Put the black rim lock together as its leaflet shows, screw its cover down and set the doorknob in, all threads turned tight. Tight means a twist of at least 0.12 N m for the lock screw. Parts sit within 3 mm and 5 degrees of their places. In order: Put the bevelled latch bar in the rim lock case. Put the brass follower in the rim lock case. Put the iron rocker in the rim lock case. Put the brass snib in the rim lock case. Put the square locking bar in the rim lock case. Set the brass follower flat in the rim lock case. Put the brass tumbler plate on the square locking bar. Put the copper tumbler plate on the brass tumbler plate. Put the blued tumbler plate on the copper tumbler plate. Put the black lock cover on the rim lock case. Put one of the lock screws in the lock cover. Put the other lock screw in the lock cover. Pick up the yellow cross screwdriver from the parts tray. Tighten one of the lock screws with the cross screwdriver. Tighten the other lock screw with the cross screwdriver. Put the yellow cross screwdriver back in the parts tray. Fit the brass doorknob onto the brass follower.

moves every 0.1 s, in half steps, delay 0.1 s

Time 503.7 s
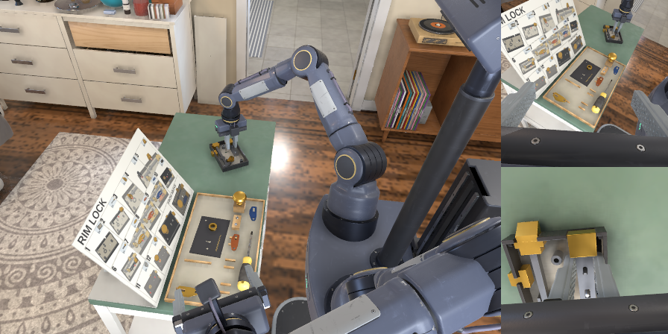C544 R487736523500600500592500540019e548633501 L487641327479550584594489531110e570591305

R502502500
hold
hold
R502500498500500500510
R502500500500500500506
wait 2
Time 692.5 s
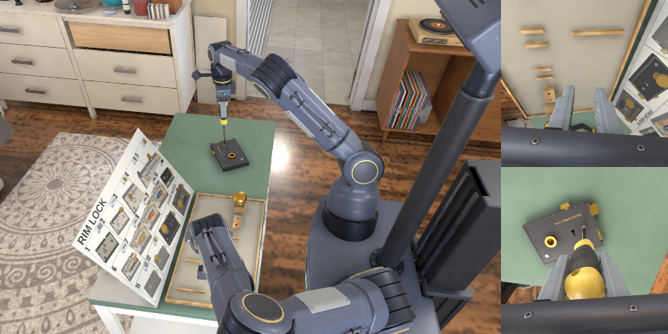C544 R480695522500600500489500599034e518618455 L476711396491586551403481515022e502627299

hold
R502498498500496500500
R502494498500482500500
R502492498500444500500e506496503
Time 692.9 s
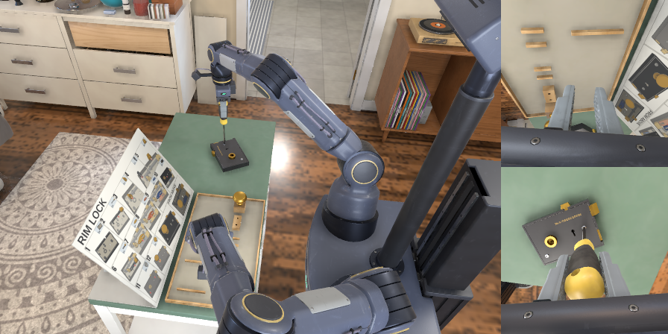C544 R480695522500600500487500599034e518618455 L476711396491586551403481515022e502627299

R504494498500406500500e513490509
R504496498500384500500
R502496500500378500500
R502498500500378500500
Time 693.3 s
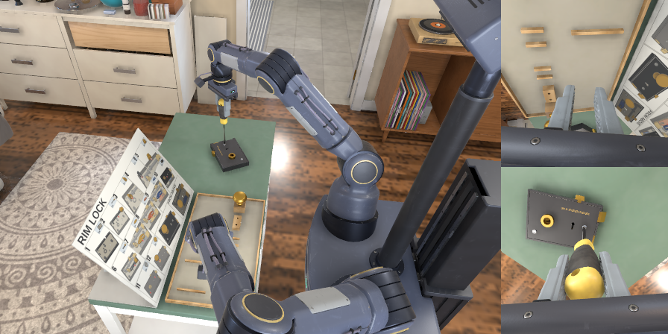C544 R481694522500600500429500571034e521616457 L476711396491586551403481515022e503627299

R502498500500376502500
R502498498500378502500
R504496498500380500500e516494518
R502496498500376500500
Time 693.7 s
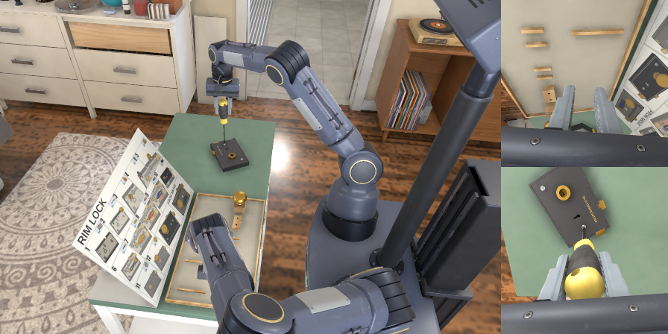C544 R480694522499600500400499492034e526613462 L476711396491586551403481515022e503627299

R502498500500376500500
R502498500500378500500
R504498498500378500500
R502496498500380500500
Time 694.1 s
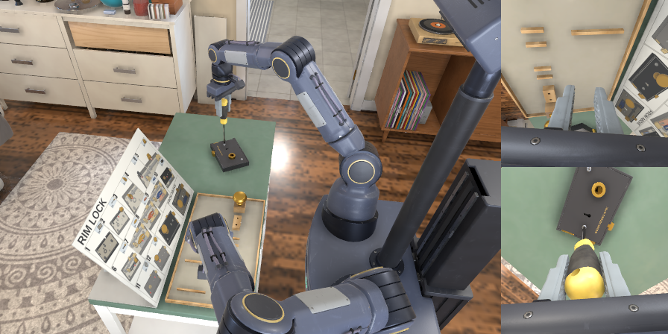C544 R481694522500600500442499418034e530611466 L476711396491586551403481515022e503627299

R502498498500378500500
R502498500500378500500e512500517
R502498500500378502500
R502498500500380502500
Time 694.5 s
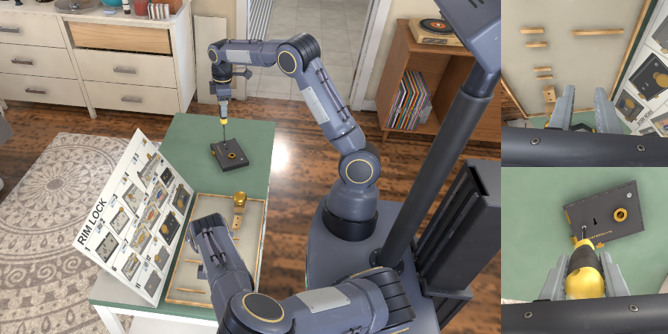C544 R481694522500600499525499403034e534611470 L476711396491586551403481515022e503627299

R504498498500376500500
R502498498500378500500
R502496500500376500500
R502498500500380502500
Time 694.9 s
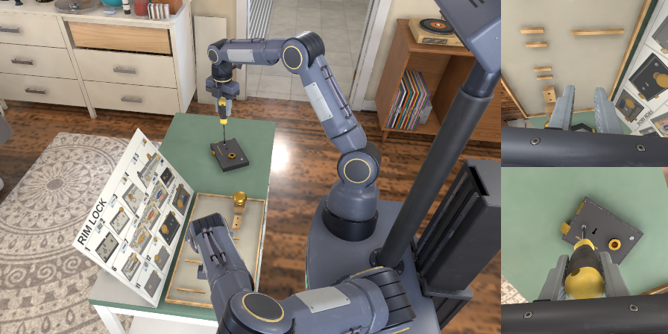C544 R481694522500600499590499457034e538611474 L476711396491586551403481515022e502627299

R502498498500390502500e507504511
R502504498500430500500
R502506498500488500500
R502506498500550500500
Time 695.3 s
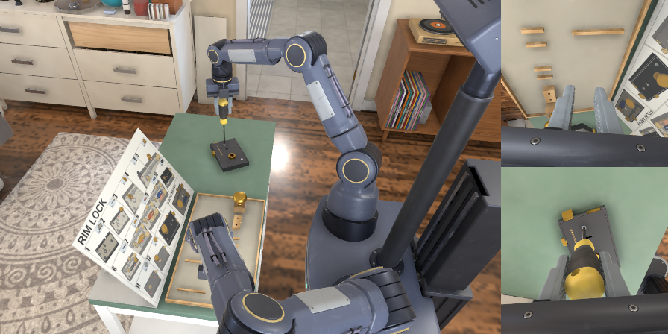C544 R481695522501600500599500517034e540611477 L476711396491586551403481515022e503627299

R502504498500596500500
R502504498500620500500
R502504498500624500500
R502504498500626500500
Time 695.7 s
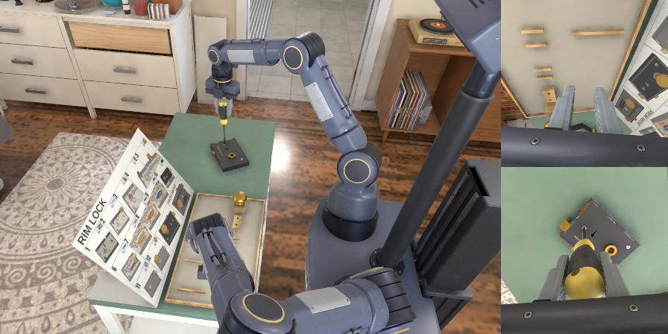C544 R481695522500600499589500454034e538611475 L476711396491586551403481515022e502627299

R502504498500624500500
R502504498500622500500e477502476
R502504498500624500500
R500504498500624500500
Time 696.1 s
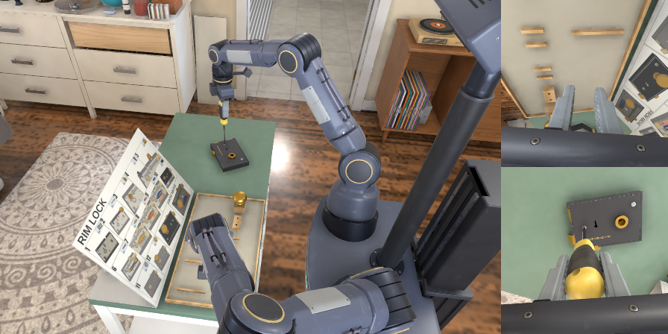C544 R481695522500600499522499402034e535611471 L476711396491586551403481515022e502627299

R500504498500626500500
R500504498500624500500
R502504498500624500500
R502504498502624500500
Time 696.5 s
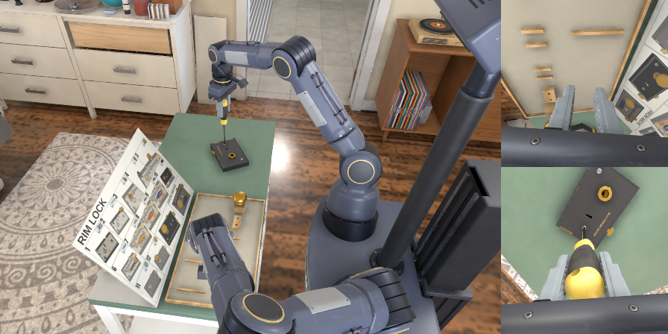C544 R481695522500600499440499420034e531612467 L476711396491586551403481515022e502627299

R502504498502624500500e471510473
R500504500500626500500
R500504500500622500500
R500504500500624500500
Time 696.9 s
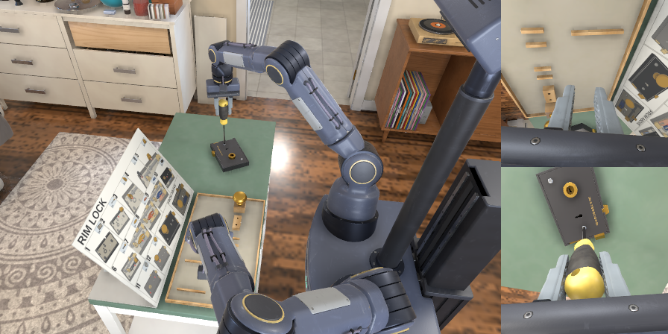C544 R481695522499600500400499495034e526613462 L476711396491586551403481515022e503627299

R502504498502624500500
R502504498502626500500e469520473
R502504500502624500500
R502504500500622500500
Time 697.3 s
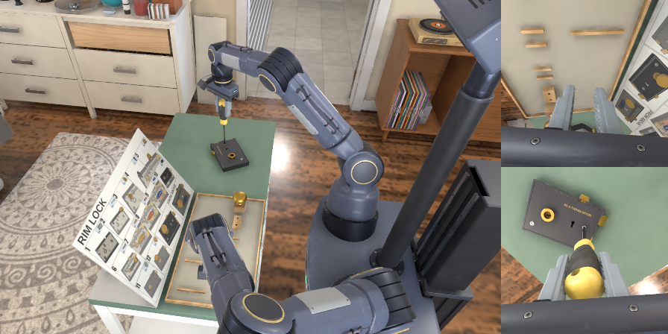C544 R480695522500600500431499572034e522615458 L476711396491586551403481515022e503627299

R502504500500618500500
R502504500500576500500
hold
hold
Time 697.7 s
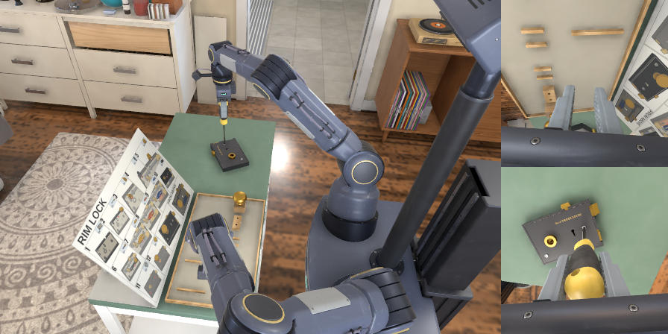C544 R480695522500600500489500599034e518619455 L476711396491586551403481515022e503627299

R502504498500502500500
hold
hold
R502498500500496500500
R502494500500482500500
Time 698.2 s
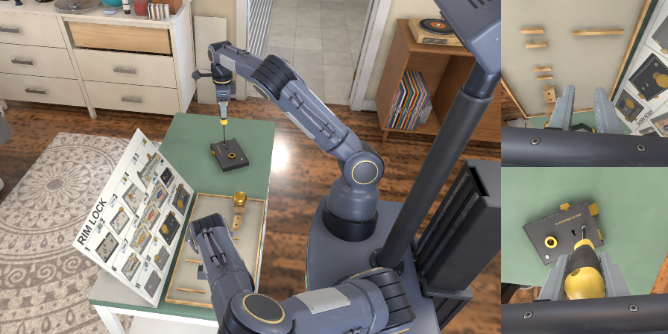C544 R480695522500600500490500599034e518619455 L476711396491586551403481515022e503627299

R502492498500444500500
R502492498500404500500e513488511
R504496498500384500500
R502498500500378500500
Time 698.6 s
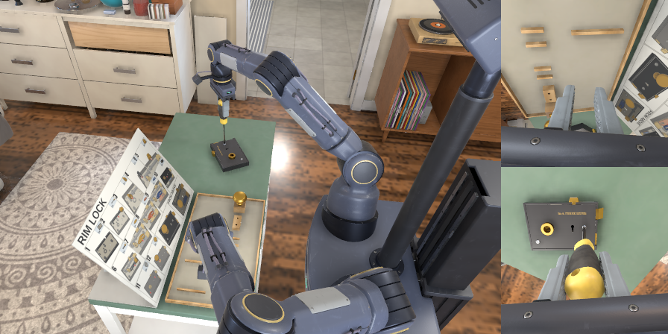C544 R480694522500600500446500584034e520617456 L476711396491586551403481515022e503627299

R502498498500376502500
R502496498500378502500
R502496498500378500500
R504498500500378500500e516494518
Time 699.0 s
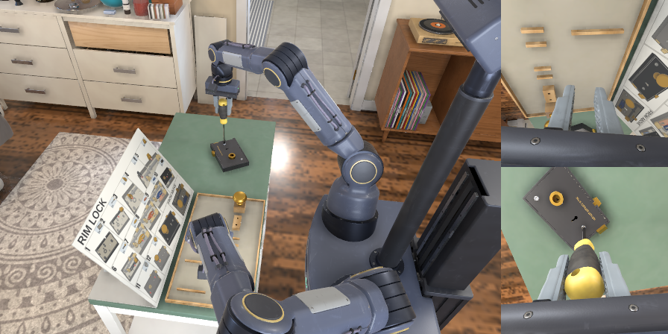C544 R480694522499600500401499512034e525613460 L476711396491586551403481515022e503627299

R502498500500378500500
R504498498500380500500
R502498498500378500500
R504498500500380500500
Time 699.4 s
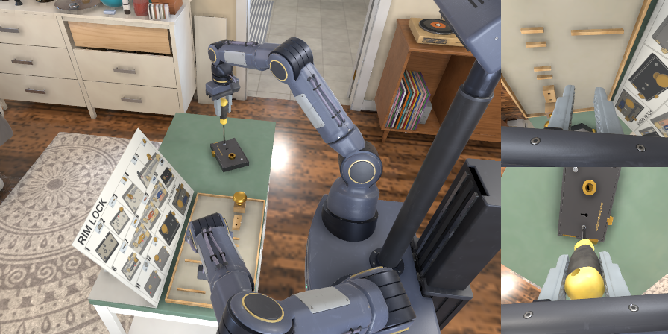C544 R481694522499600500426499433034e529612464 L476711396491586551403481515022e503627299

R502498500500378502500
R502496500500376502500
R502498498500378500500
R502498498500380500500e510502515
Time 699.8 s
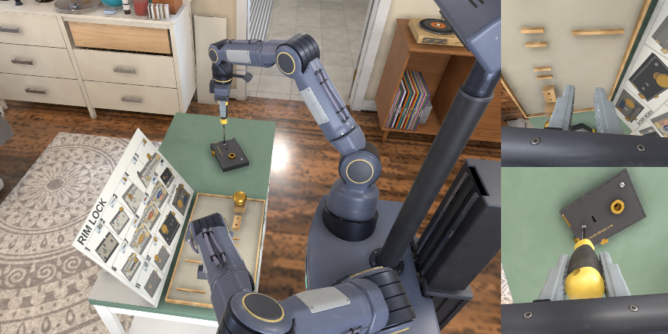C544 R481694522499600499504499400034e534611469 L476711396491586551403481515022e503627299

R502498498500380500500
R502498498500376500500
R502498500500378502500
R502498500500378502500
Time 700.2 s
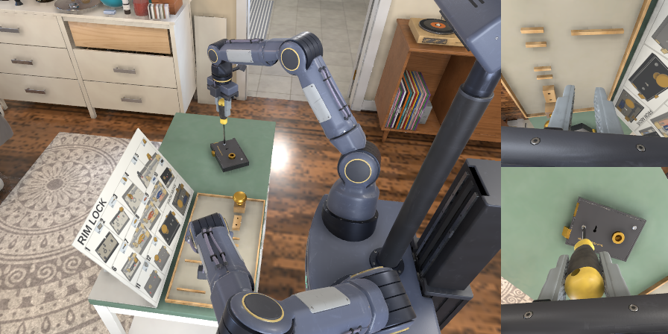C544 R481694522500600499579499438034e536611473 L476711396491586551403481515022e502627299

R502496498500380502500
R502498498500386500500
R502504498500432500500
R502508498500488500500
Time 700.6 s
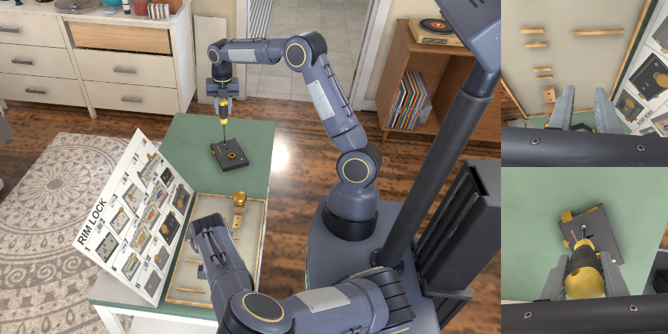C544 R481694522501600499599500514034e540611477 L476711396491586551403481515022e502627299

R502506498500550500500
R502504498500594500500e482502482
R502504498500620500500
R502504496500626500500
